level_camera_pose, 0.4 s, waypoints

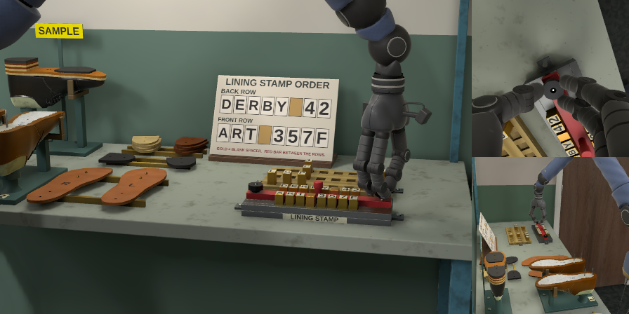R 278 429 1423, 1 100 0, -68 1 -73, 18, tips 0 -20 177, 15 21 177, -15 21 177. Base. Camera 1294, 0 25 97, 100 1 0
R569607606501600500432501427018t500500500i500500500m500500500 B500500500

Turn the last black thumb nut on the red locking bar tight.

R569608605500600500400500507003t500512495i500495498m500493498
